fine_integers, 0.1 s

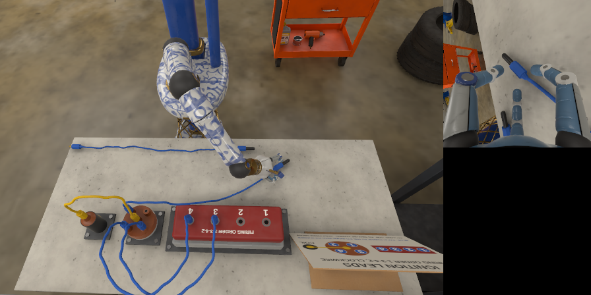R 455 408 43, -39 59 -70, 38 -60 -71, 53, tips 0 -34 147, 30 17 147, -30 17 147. Base. Camera 960 234 1014, -52 -4 -85, -2 100 -3
45534,40833,4302,-22759,-6662,2902,5325,0,-3430,14663,3040,1738,14651,-2988,1737,14688,0,0,0

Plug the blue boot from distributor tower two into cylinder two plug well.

44741,42003,2883,-22765,-6659,2873,4386,0,-2927,14664,2640,1537,14651,-2486,1431,14689,0,2,-1
